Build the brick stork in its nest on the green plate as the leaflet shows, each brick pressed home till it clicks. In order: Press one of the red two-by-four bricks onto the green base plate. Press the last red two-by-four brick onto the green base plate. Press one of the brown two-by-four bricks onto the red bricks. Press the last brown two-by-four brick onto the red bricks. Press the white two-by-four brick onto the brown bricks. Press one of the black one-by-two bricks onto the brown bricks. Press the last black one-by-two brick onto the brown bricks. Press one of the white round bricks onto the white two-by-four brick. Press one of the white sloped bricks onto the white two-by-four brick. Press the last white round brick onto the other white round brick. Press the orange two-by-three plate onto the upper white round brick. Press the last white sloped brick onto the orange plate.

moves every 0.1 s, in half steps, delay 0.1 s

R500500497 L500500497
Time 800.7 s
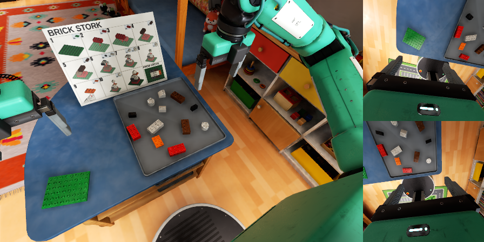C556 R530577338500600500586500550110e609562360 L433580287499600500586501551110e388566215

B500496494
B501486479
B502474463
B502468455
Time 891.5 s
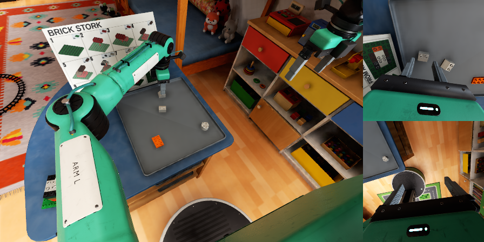C556 R599577350500600500593500537110e683557331 L487639388500600500526500403048e450580302

hold
hold
hold
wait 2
L500498496
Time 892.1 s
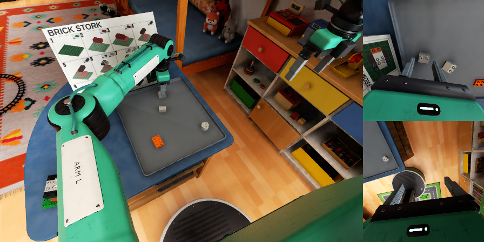C556 R599577350500600500593500537110e684557331 L487641388499600501526501403048e450581302

hold
hold
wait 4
L504506500
L506516501
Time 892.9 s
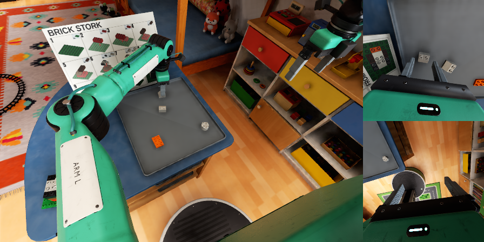C556 R599577350500600500593500537110e683557331 L487641388499600501526501404048e450581302

L507524500
L504528498
L501522498
L501512498
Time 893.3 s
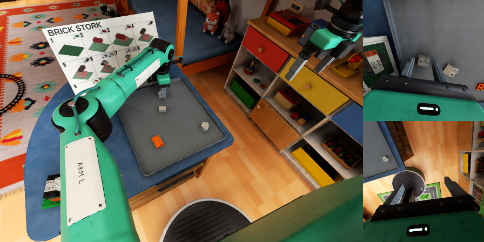C556 R599577350500600500593500537110e683557331 L488646388500600501526501404048e451583302

L503504499
hold
hold
hold
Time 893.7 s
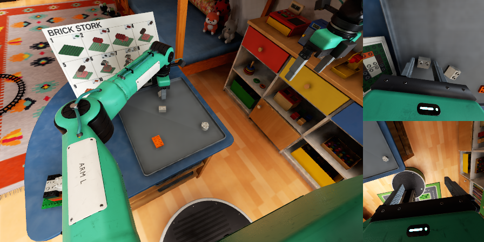C556 R599577350500600500593500537110e683557331 L488648388500600501526501404048e452584302

L501498498500500500471
hold
hold
hold
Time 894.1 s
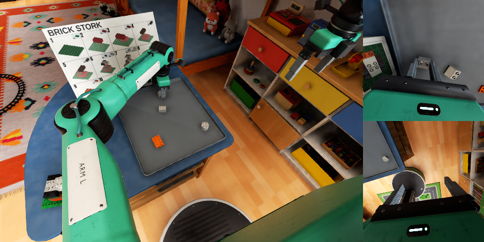C556 R599577350500600500593500537110e683557331 L488648388500600501526501404031e452584302

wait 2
L502484497
L500468493
L487450478
L474442457500502500500
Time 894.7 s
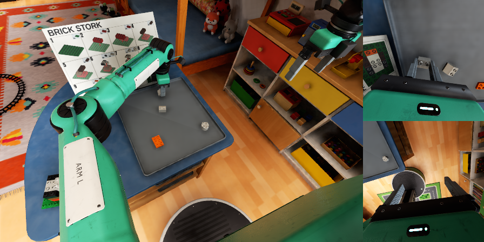C556 R599577350500600500593500537110e683557331 L487643387499600501526501403031e451583302

L460448434e428476457
L448460418
L442470410498502499500
L441478407
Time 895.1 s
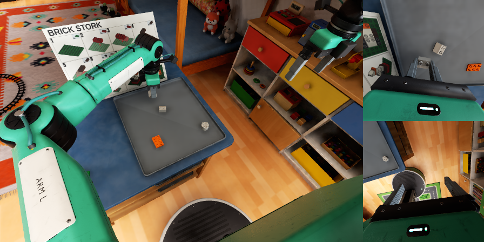C556 R599577350500600500593500537110e683557331 L477633373499600502525502403031e435578292

L441484407
L439486406
L439486406498502499500e436496416
L441486407e443494415
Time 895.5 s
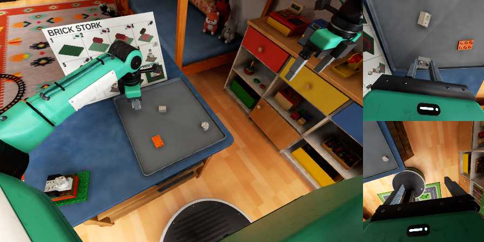C556 R599577350500600500593500537110e684557331 L464630353500600502524502403031e418577275

L439486406e448492411
L439486406497502501500
L439486406
L441486407
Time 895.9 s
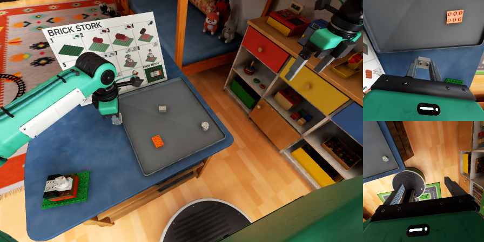C556 R599577350500600500593500537110e684557331 L450626333500600501523501403031e405575255

L439486406
L440486409498502499500
L440484409
L439484406
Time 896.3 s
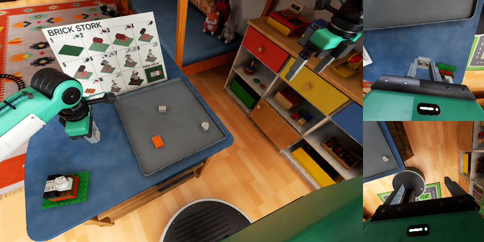C556 R599577350500600500593500537110e684557331 L437624313500600501522501402031e398574231

L441486407499502502500
L441488407
L442492410
L444498414
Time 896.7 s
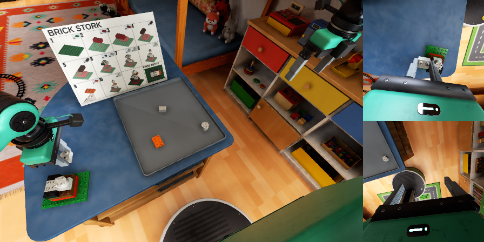C556 R599577350500600500593500537110e684557331 L423621293500600501521501402031e397571207

L454510429
L466520447500502500500
L482524471
L496522491
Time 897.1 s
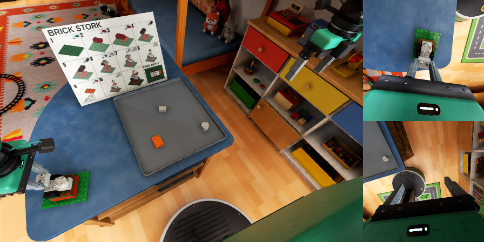C556 R599577350500600500593500537110e684557331 L414624279500600501520501402031e400569188

hold
hold
L503500499
hold
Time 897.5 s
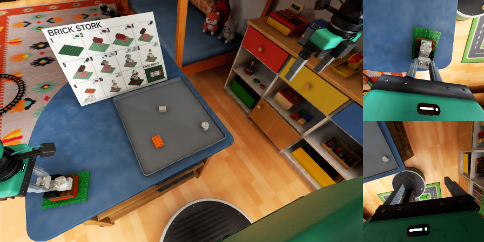C556 R599577350500600500593500537110e684557331 L414626279500600501520501402031e400569186

hold
L503498499
L504498500
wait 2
L503498499
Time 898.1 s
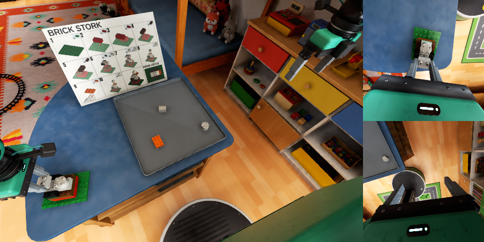C556 R599577350500600500593500537110e684557331 L414627279500600501520501402031e400569187

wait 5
L503508499499502502500
L503518499
L505522499
L507518500500500500500
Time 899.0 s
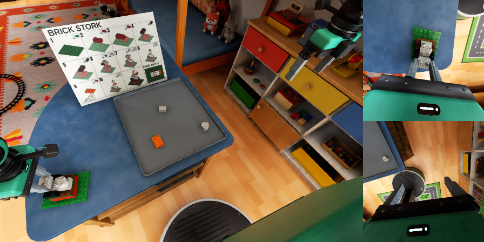C556 R599577350500600500593500537110e684557331 L414629279500600500519500402031e400569187

L507512500
L504508500
L503506499
L501506498
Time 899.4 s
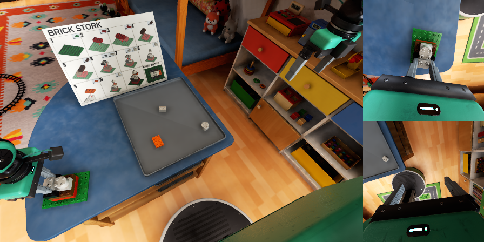C556 R599577350500600500593500537110e684557331 L415632279500600500519500402031e400570188

L501508498
L501512498
L501518498
L501518498
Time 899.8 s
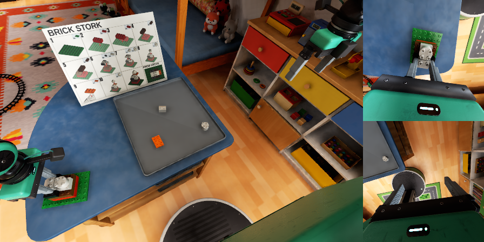C556 R599577350500600500593500537110e684557331 L415633279500600500519500402031e400570188

hold
hold
L501508498
L501502498
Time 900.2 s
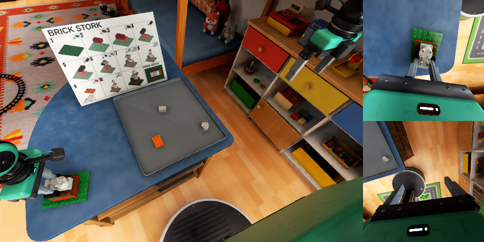C556 R599577350500600500593500537110e684557331 L415633279500600501519501402031e400570188

L501500498
hold
hold
L501500498500500500515
L501500498500500500513
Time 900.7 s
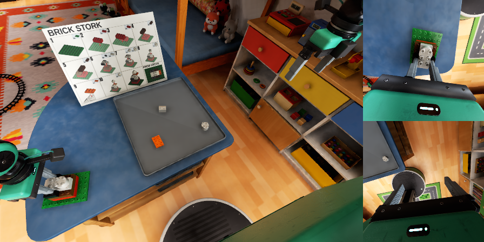C556 R599577350500600500593500537110e684557331 L415633279500600500519500402031e400570188

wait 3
L503498499
hold
hold
L503486499500500500504
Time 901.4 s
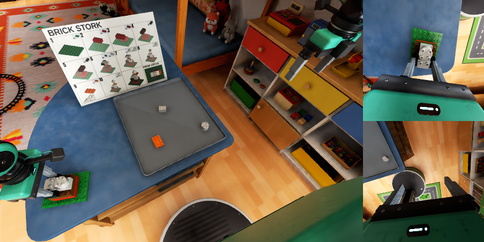C556 R599576350500600500593500537110e684557331 L415633279500600500519500402044e400570187

L506472501
L524458510
L545452522
L568464535500498500500e484500563
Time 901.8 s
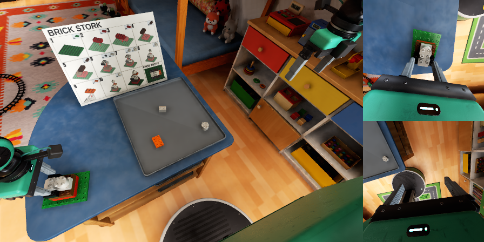C556 R599576350500600500593500537110e684557331 L417628280500600500519500402048e400570189

L586482546500496500500
L596496550500496500500
L597506548498496499500
L596508550500496500500
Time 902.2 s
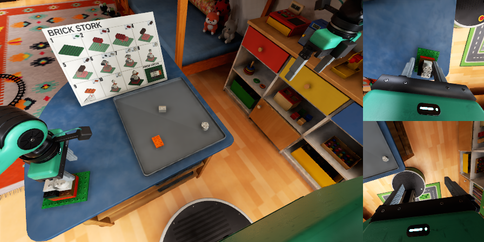C556 R599577350500600500593500537110e684557331 L434624289500600500521500402048e397571204

L594510549
L596512550500496500500e508510609
L596512550e514510610
L596510550501496498500
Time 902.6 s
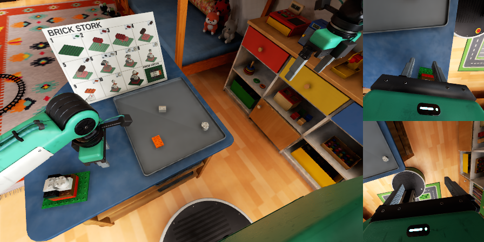C556 R599577350500600500593500537110e684557331 L454626300500600500524500403048e398574227

L595510547501496498500
L594510549
L594510549502496501500
L594510549
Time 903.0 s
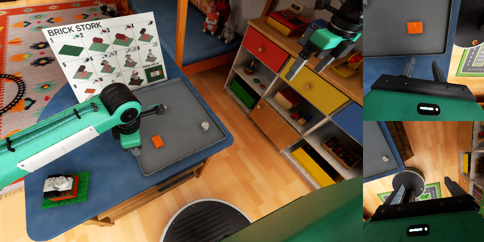C556 R599576350500600500593500537110e683557331 L474628311500600500527500404048e404577251

L594512549501496498500e557510596
L594512549e559512588
L594510549502496501500e564516584
L595510547502496501500e569516580
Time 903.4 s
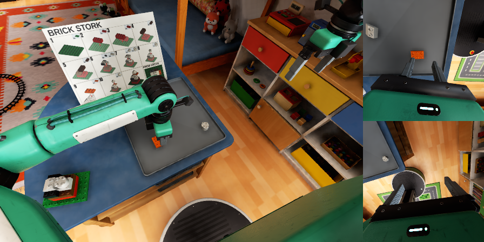C556 R599577350500600500593500537110e683557331 L492631321500600500529500404048e416579273

L595512547e574512576
L594512549501496498500
L594510549
L591512547502496501500
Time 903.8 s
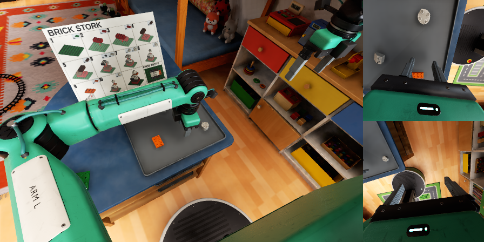C556 R599577350500600500593500537110e683557331 L514634333500600500532500405048e433582290

L586516544502496501500
L572520535
L552522526501498498500
L529520515
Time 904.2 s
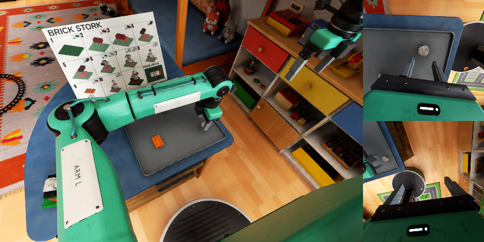C556 R599577350500600500593500537110e683557331 L532637343499600501534501406048e450585301

L510520503
hold
L501504498
hold
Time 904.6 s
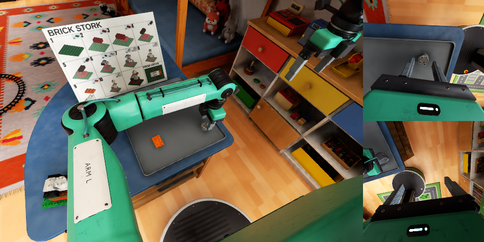C556 R599577350500600500593500537110e683557331 L536641345500600501535501406048e454587303

hold
hold
hold
hold
L501500498
hold
L501500498
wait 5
L500508500
L500516500499500502500
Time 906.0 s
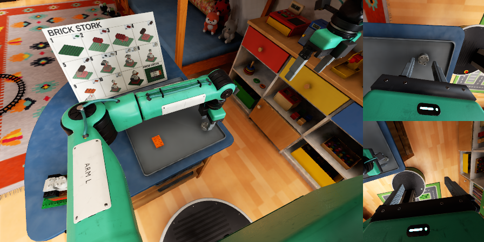C556 R599577350500600500593500537110e683557331 L536641344500600501535501406048e453587303

L503524499e504506500
L504526498
L503520499
L501512498
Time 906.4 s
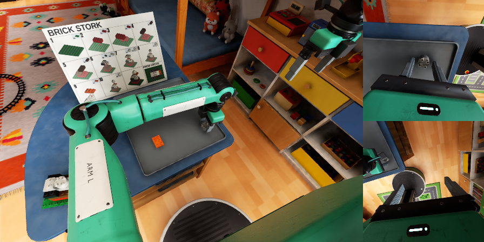C556 R599576350500600500593500537110e683556331 L536645345499600500535501406048e454588302

hold
hold
L502500501
hold
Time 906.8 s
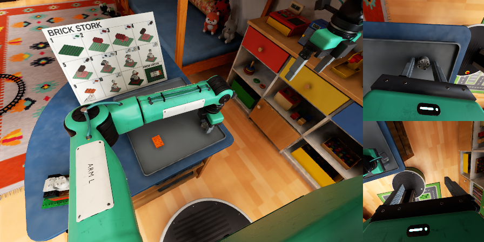C556 R599577350500600500593500537110e683556331 L536648345500600500535501406048e454589302

L501500498502500501472
hold
hold
L503500499
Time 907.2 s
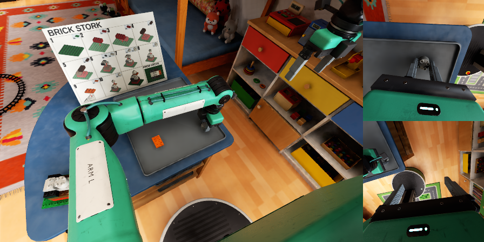C556 R599577350500600500593500537110e683556331 L535648345499600501535501406031e454589302

hold
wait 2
L501486498
L499470497
L482452487
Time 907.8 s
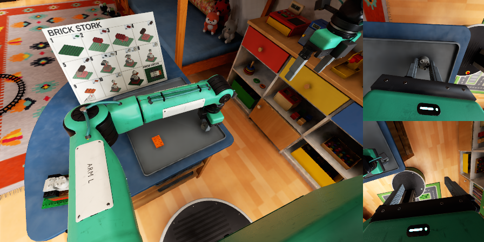C556 R599577350500600500593500537110e683556331 L535646345499600501535501406031e454589302

L460442474
L435446461498498499500
L419460452
L409470449499498502500
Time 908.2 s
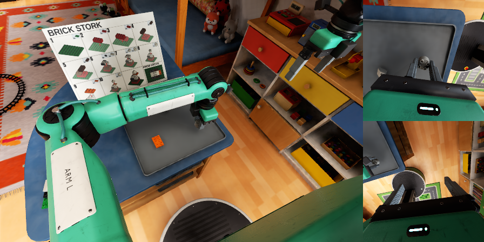C556 R599577350500600500593500537110e683556331 L524635338500600501536501407031e445584298

L407478445499498502500e416486434
L407484445497496501500e415484427
L407486445
L405484444500498500500
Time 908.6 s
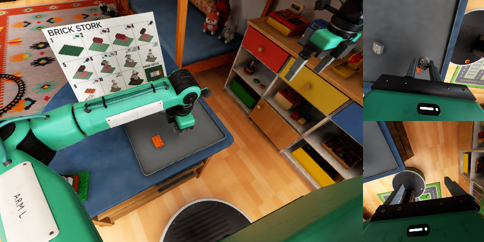C556 R599577350500600500593500537110e684557331 L504630327500600501538501407031e426580284

L404484446500498500500
L406486447
L409486446499496502500
L407484445
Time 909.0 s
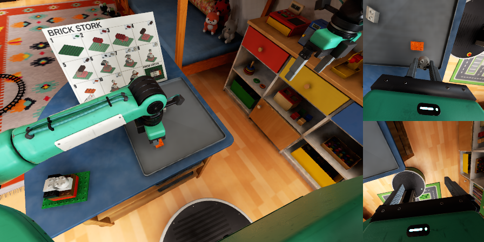C556 R599576350500600500593500537110e683557331 L483627315500600501539501408031e410578264

L407484445e456482390
L404484446500498500500e461480382
L407484445500496500500
L407486445
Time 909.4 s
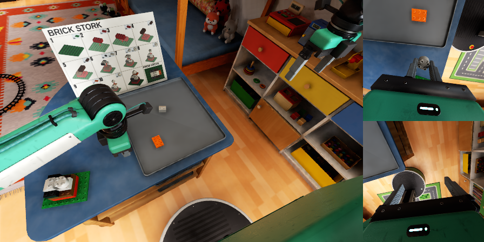C556 R599577350500600500593500537110e684557331 L462624303500600501541501409031e400574239

L406484447497498501500
L409486446497498501500
L407486445499496502500
L407490445
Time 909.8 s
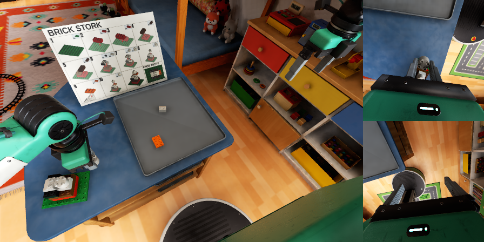C556 R599577350500600500593500537110e684557331 L442621292500600500543500410031e397572214

L414498449500498500500
L429510458500498500500
L448520470499498502500
L472524484
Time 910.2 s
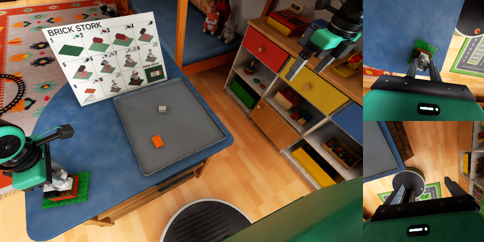C556 R599576350500600500593500537110e684557331 L424622282501600500544500410031e399570193

L493522496
L503512499
hold
hold
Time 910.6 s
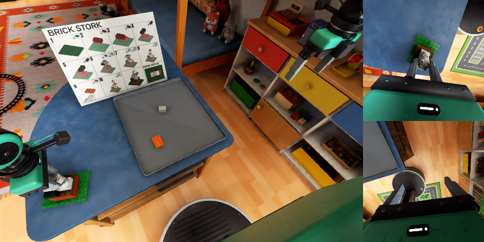C556 R599577350500600500593500537110e684557331 L422626281500600500545500411031e399570190

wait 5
L502498501
hold
L503498499
hold
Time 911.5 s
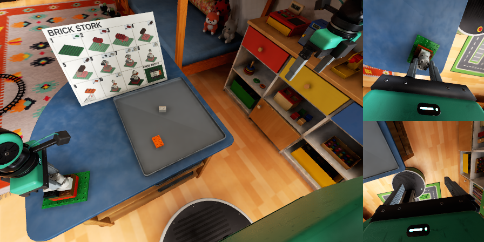C556 R599577350500600500593500537110e684557331 L422626281500600500545500411031e399570191

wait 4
L503502499
L503506499499500502500
L504506498
L502506497
